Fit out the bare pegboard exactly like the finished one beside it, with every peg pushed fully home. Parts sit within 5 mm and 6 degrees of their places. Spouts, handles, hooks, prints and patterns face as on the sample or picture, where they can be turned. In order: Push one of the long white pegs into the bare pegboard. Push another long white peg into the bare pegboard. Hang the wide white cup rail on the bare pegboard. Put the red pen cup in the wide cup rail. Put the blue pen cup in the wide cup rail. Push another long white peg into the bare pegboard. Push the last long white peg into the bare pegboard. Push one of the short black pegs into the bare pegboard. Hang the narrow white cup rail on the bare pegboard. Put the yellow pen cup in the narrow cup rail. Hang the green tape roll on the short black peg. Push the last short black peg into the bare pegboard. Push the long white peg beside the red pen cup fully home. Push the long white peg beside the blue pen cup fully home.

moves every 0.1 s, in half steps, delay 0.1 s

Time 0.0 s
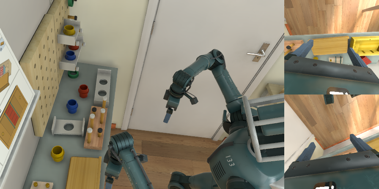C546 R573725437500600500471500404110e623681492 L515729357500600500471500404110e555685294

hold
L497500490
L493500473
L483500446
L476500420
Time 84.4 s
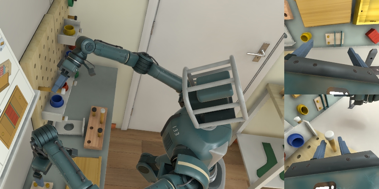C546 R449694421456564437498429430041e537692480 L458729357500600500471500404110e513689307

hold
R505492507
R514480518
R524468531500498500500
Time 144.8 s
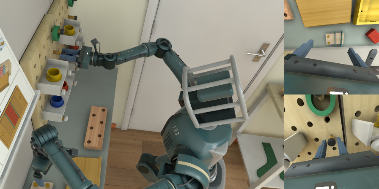C546 R447694480400499503503501600032e567692520 L457729357500600500471500404110e513689307

R597500498
R591502499
R568502500
R542502499
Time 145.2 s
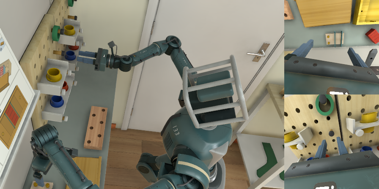C546 R464694480400499503503501600032e577692526 L458729357500600500471500404110e513689307

hold
hold
R500500498
hold
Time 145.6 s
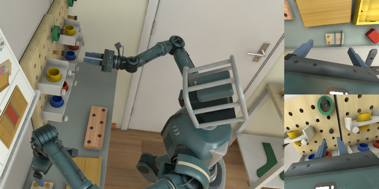C546 R469694480400499503503501600032e581693527 L457729357500600500471500404110e513689307

R500510500500500500468
R498528500
R496554500
R494582499
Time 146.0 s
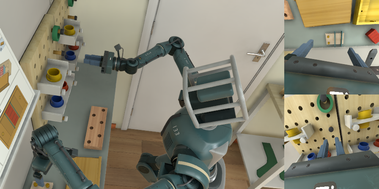C546 R469699480400499503503501600013e580696528 L458729357500600500471500404110e513689307

R494600499
R494608497e482548498
R492610499
R492612497500498500500
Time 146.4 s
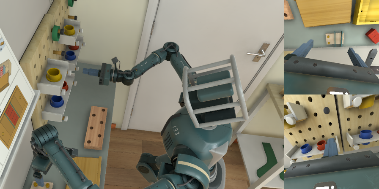C546 R467721479400499503503501600000e577706527 L458729357500600500471500404110e513688307

R494602501
R496584498
R496558498
R498532500
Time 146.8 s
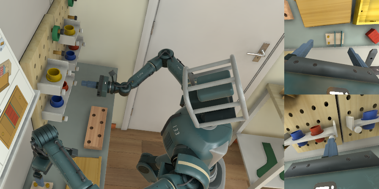C546 R466738479400499502502501600000e575715526 L458729357500600500471500404110e513688307

R498510500
R500502500
hold
hold
R486492500502500498500
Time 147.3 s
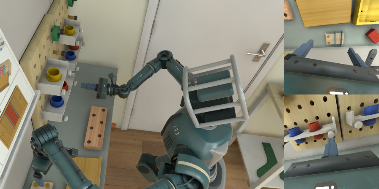C546 R466741479400499502502501600000e574717526 L457729357500600500471500404110e513688307

R474486499
R472488499
R478494501
R482496502
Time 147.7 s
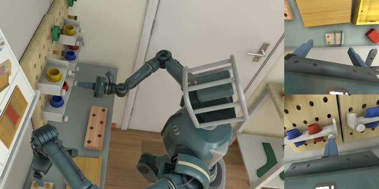C546 R461739479400500502502500600000e571716524 L457729357500600500471500404110e513688307

R484496504
R483498506
R479496507
R480498504
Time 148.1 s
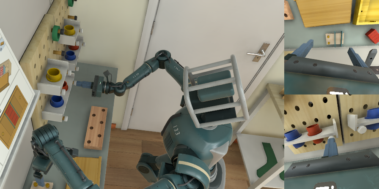C546 R460738479400500502502500600000e570716524 L458729357500600500471500404110e513688307

R478498505500500500500
hold
hold
R484500504
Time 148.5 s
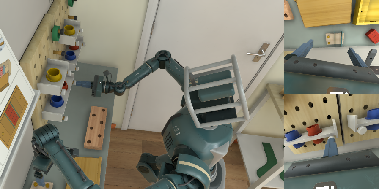C546 R460738479400499501501500600000e570716524 L458728357499600500471500404110e513688307

R490500501e492488497
R496500500e496492498
R502500500e502496502
R516500500
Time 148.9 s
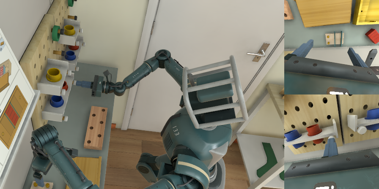C546 R460738479400500502502500600000e570715524 L457729357500600500471500404110e513688307

R530500496
R536502482
R529502460
R516504432
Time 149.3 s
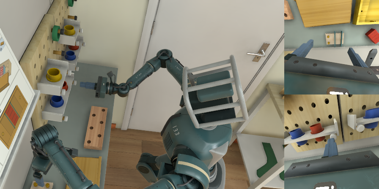C546 R466738477400500502502500600000e573715525 L458729357500600500471500404110e513689307

R505504407
R497506396e428510450
R497506392e424512441
R495506392e425516432
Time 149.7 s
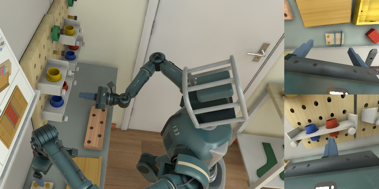C546 R466739458400500502502500600000e563718519 L458729357500600500471500404110e513689307

R495506392e431518430
R495506394
R497504396
R497504412
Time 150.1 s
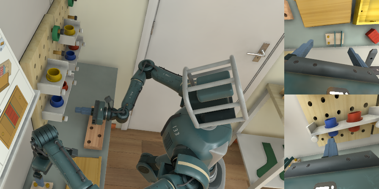C546 R466740435400500502502500600000e548721504 L457729357500600500471500404110e513689307

R498504434
R499502460
R500500480
hold
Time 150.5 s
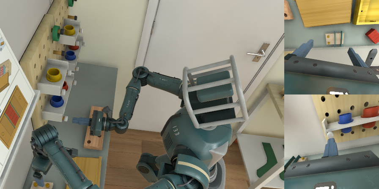C546 R465741423400500502502500600000e541724493 L457729357500600500471500404110e513689307

hold
R500502500
hold
R498500500
R486494502
R476488501
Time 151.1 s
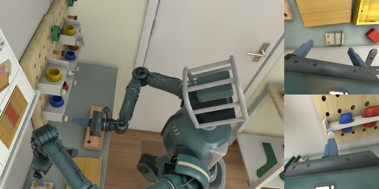C546 R465741423400500502502500600000e541724492 L458729357500600500471500404110e513689307

R474490501
R476494499
R480496500
R484496500
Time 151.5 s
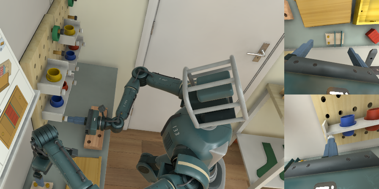C546 R460739422400500502502500600000e540723491 L458729357500600500471500404110e513689307

R480496504e495488495
R476496505
R478496505
R477498507
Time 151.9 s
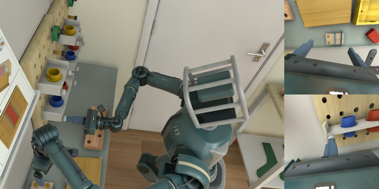C546 R459738422400500501501500600000e540722490 L458729357499600500471500404110e513689307

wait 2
R483500506
R491500505
R497500504
R502500502
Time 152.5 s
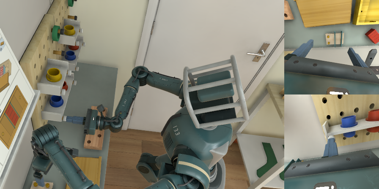C546 R459738422400500501501500600000e540722490 L458729356500600500471500404110e513689307

R510504501
R520506500
R526508501
R526510501
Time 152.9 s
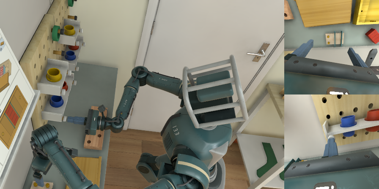C546 R461739422400500502502500600000e540722491 L457729357500600500471500404110e513689307

R520508502
R512504499
R506500499
hold
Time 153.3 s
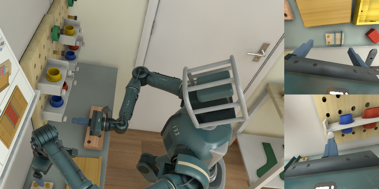C546 R465740422400500502502500600000e541724492 L458729357500600500471500404110e513689307

R500500500
hold
R502500502500500500540
R513496510500500500540
R527490521500500500540
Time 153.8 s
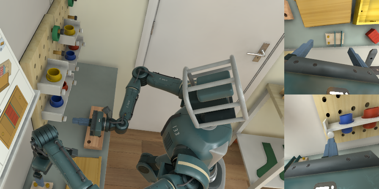C546 R465740422400500502502500600001e541724492 L457729357500600500471500404110e513689307

R542482533500500500540
R553478542500500500540
R560476547500500500540
R560478545500500500533
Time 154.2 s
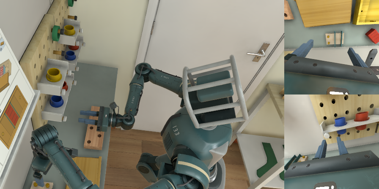C546 R474737428400500502502500600037e545722500 L457729357500600500471500404110e513689307

R547482537e529482539
R533486526
R516492514
hold
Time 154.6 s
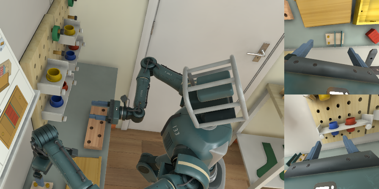C546 R484733436400500501501500600070e551719508 L458729357500600500471500404110e513689307

R500500500
hold
hold
hold
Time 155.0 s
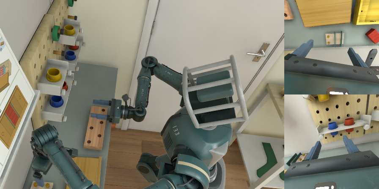C546 R484733437400500501501500600070e552719509 L458729357500600500471500404110e513689307

hold
hold
hold
hold
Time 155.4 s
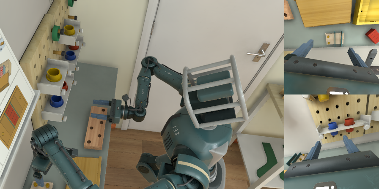C546 R484733437400500502502500600070e552719509 L458729357500600500471500404110e513689307

done
